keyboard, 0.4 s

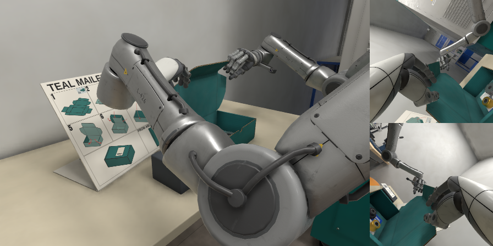R 178 144 906, -71 60 -38, -28 -73 -63, 17, tips 16 34 134, 25 68 135, 6 67 135, -11 68 131. L -17 145 662, 22 59 77, -55 73 -40, 20, tips 16 -32 134, 25 -68 135, 7 -68 135, -12 -69 131. Base. Camera 372, 0 36 93, 100 1 0

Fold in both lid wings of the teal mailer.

R> d4 f19 w15 i24 e5 l2 z12 thumb -1 -9 0 index 0 9 0 middle 0 9 0 ring 0 10 0 L> a15 f19 s7 k8 q5 j23 z13 thumb -2 10 0 index 0 -9 0 middle 0 -9 0 ring 0 -10 0
